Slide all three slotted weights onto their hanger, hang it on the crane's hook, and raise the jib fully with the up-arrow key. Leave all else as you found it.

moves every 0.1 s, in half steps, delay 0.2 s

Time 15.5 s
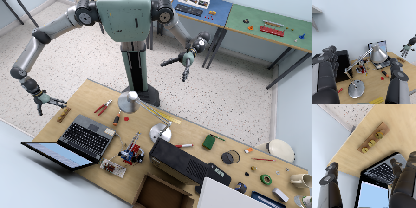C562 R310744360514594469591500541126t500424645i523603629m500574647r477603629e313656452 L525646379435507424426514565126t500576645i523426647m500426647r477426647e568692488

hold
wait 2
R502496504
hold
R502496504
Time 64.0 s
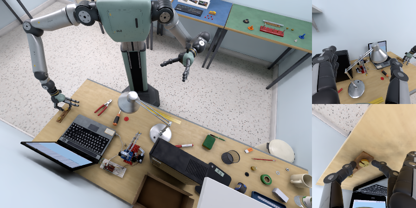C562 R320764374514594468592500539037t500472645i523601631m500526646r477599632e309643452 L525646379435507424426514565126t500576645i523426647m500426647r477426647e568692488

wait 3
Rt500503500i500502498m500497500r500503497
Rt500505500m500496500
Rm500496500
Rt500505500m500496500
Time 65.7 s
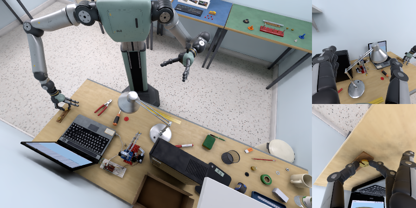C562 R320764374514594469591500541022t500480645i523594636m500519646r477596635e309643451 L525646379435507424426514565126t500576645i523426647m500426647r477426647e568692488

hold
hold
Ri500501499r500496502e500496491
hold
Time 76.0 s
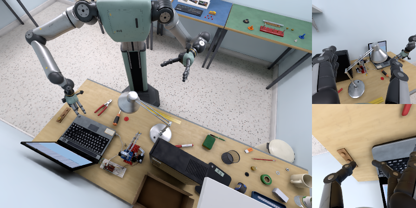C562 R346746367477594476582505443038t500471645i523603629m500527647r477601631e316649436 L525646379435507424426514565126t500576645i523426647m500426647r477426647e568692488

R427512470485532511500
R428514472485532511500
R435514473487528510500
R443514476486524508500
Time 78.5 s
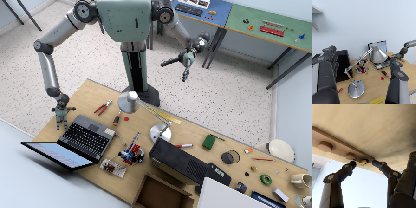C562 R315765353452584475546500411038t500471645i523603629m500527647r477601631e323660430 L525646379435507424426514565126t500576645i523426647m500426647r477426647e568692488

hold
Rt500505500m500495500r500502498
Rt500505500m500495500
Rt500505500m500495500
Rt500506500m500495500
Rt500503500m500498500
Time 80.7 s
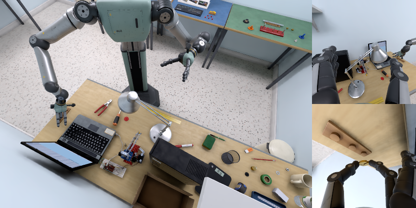C562 R320755355455584469556500417022t500479645i523590638m500519647r477592637e318653434 L525646379435507424426514565126t500576645i523426647m500426647r477426647e568692488

R555480523500464500500
R555480523500466500500
R556480523500466500500
R559482524500464500500
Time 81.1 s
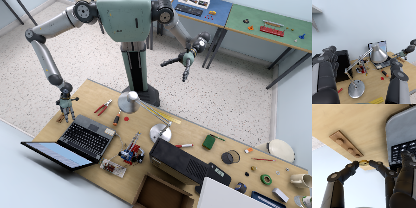C562 R331750359464584459576500435022t500479645i523590638m500519647r477591638e314648440 L525646379435507424426514565126t500576645i523426647m500426647r477426647e568692488

R560484525499464498500
R561482527499466498500
R563484528500466500500
R567486527500464500500
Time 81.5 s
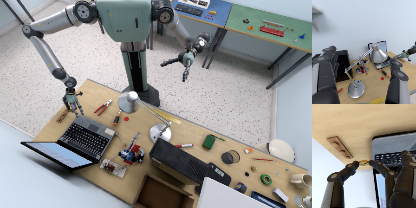C562 R344746364476584451590500457022t500479645i523590638m500519647r477591638e311643445 L525646379435507424426514565126t500576645i523426647m500426647r477426647e568692488

R567488527500464500500
R569488530500464500500
R571490531500464500500
R573492530499466498500
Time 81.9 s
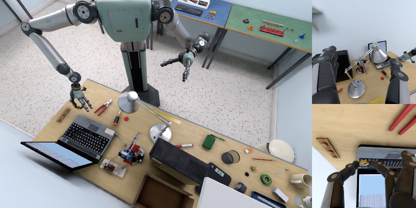C562 R357744369488584447598500478022t500479645i523590638m500519647r477590638e310641447 L525646379435507424426514565126t500576645i523426647m500426647r477426647e568692488

R576496531501466497500
R578498535502464499500
R580498536500464500500
R581500538500466500500
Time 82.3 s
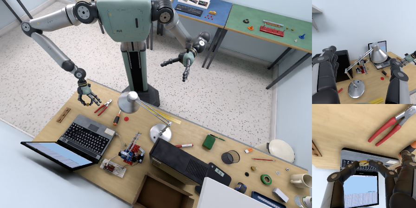C562 R375742376505584446600500508022t500479645i523590638m500519647r477590638e310642448 L525646379435507424426514565126t500576645i523426647m500426647r477426647e568692488

R582506540500466500500e511526482
R585508542499464498500
R587512542499464498500
R589516545500466500500
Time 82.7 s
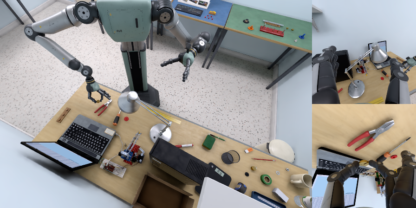C562 R393742384518584449594500534022t500479645i523590638m500519647r477590638e312647445 L525646379435507424426514565126t500576645i523426647m500426647r477426647e568692488

R589518545500468500500
R586522544500468500500
R580530545500470500500
R572536542499474498500e537552479
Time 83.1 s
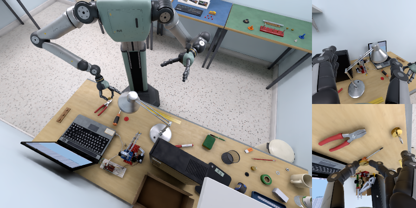C562 R410745392530584454584500554022t500479645i523590638m500519647r477590638e317657441 L525646379435507424426514565126t500576645i523426647m500426647r477426647e568692488

R547548527499484498500
R518556511500494500500
R502548505
R500530504
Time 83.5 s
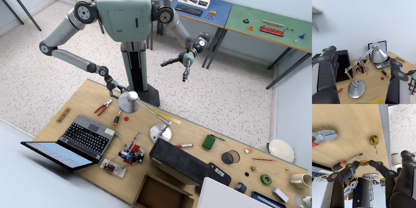C562 R428754401539584461571500571022t500479645i523590638m500519647r477590638e324668437 L525646379435507424426514565126t500576645i523426647m500426647r477426647e568692488

R499512503
hold
hold
R505502506
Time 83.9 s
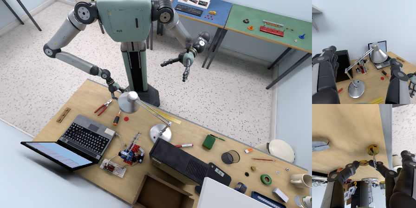C562 R428762402539584462570500571022t500479645i523590638m500519647r477590638e326672437 L525646379435507424426514565126t500576645i523426647m500426647r477426647e568692488

R510506513
R507506516
R500502515
R496500515
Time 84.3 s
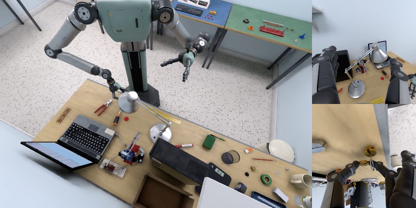C562 R430763403539584462570500571022t500479645i523590638m500519647r477590638e327673438 L525646379435507424426514565126t500576645i523426647m500426647r477426647e568692488

R492500517
R492500517
R492500517
R497498517
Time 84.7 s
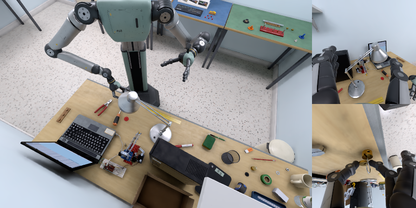C562 R429763406539584462570500571022t500479645i523590638m500519647r477590638e326673439 L525646379435507424426514565126t500576645i523426647m500426647r477426647e568692488

R501498517
R500500515
R501502513
R502506508
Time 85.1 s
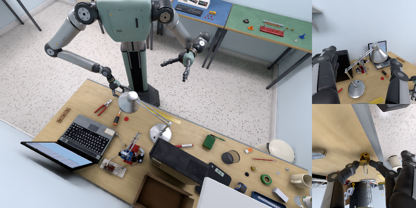C562 R428763410539584462570500571022t500479645i523590638m500519647r477590638e325673441 L525646379435507424426514565126t500576645i523426647m500426647r477426647e568692488

R500508504
hold
hold
hold
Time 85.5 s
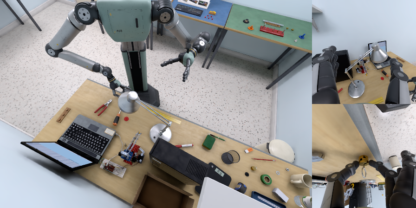C562 R428764411539584462570500571022t500479645i523590638m500519647r477590638e326674442 L525646379435507424426514565126t500576645i523426647m500426647r477426647e568692488

Re499504507
R501500502e498510525
Re498516538
Re498518545
Re499518547
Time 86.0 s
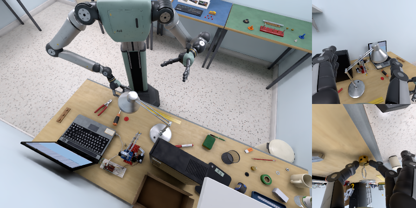C562 R428764411539584462570500571022t500479645i523590638m500519647r477590638e325675444 L525647379435507424426514565126t500576645i523426647m500426647r477426647e568692488

Re502518548
Re505520548
R501500502e508522551
Re509520553
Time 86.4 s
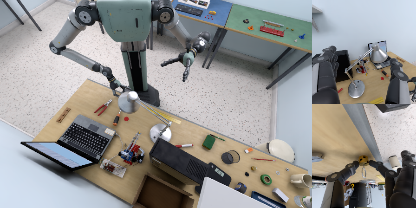C562 R428764411539584462570500571022t500479645i523590638m500519647r477590638e326679454 L525646379435507424426514565126t500576645i523426647m500426647r477426647e568692488

Re512520556
R501500502500498500500e517522556
Re520522559
Re524524562
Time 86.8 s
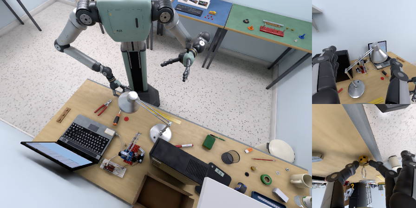C562 R428764411539584462570500571022t500479645i523590638m500519647r477590638e328683465 L525646379435507424426514565126t500576645i523426647m500426647r477426647e568692488

R501500502e529524564
Re536524565
Re535520557
hold
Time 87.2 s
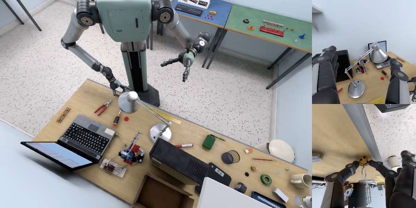C562 R428764411539584462570500572022t500479645i523590638m500519647r477590638e333688478 L525646379435507424426514565126t500576645i523426647m500426647r477426647e568692488

hold
hold
R498494501
R499490503
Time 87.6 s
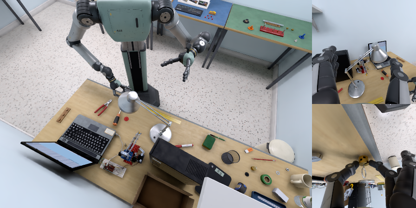C562 R428764411539584462570500572022t500479645i523590638m500519647r477590638e337691485 L525646379435506424426514565126t500576645i523426647m500426647r477426647e568692488

R501486502
R500486500
R497486497
R496488495
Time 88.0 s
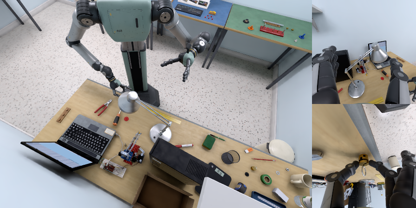C562 R428763411539584462570500572022t500479645i523590638m500519647r477590638e337690485 L525646379435507424426514565126t500576645i523426647m500426647r477426647e568692488

R495490494
R495492494
R498494496
R500496500
